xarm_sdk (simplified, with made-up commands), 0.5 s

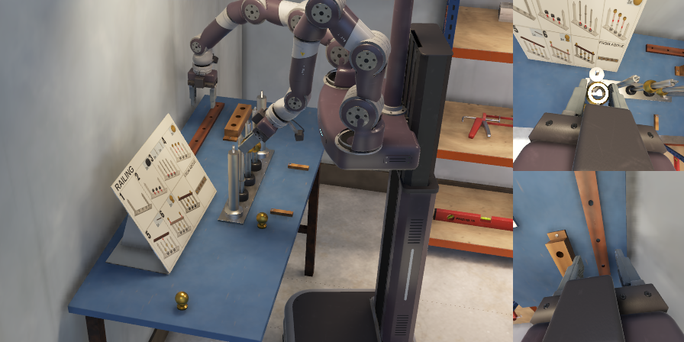R 519 -434 117, 1 1 -100, 97 -24 0, 60. L 366 91 261, 62 -18 -77, -31 -95 -2, 42. Base. Camera 374 2028 1415, -2 -84 -54, -100 1 1
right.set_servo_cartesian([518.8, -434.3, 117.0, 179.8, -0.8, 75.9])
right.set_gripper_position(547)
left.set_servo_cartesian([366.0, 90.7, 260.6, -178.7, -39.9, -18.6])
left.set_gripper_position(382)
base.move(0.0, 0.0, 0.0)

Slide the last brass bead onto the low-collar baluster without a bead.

right.set_servo_cartesian([519.3, -434.4, 116.6, 179.8, -0.8, 75.9])
left.set_servo_cartesian([384.3, -0.1, 270.5, -179.3, -39.9, -30.9])
left.set_gripper_position(290)
base.move(0.0, 0.1, 0.0)
